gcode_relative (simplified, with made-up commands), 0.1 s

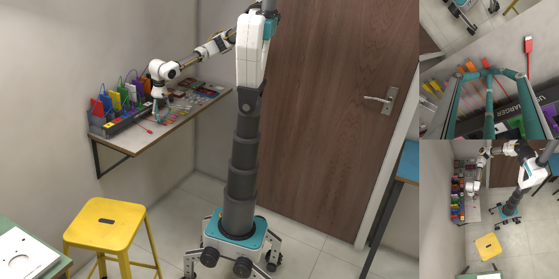R 497 -150 833, 0 0 -100, 94 34 0, 0, tips 0 -4 201, 7 5 201, -5 3 201. Base. Camera -278 1327 1737, 27 -81 -52, -94 -34 4

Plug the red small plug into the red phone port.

G91 G1 X-2.6 Y0.5 Z4.9
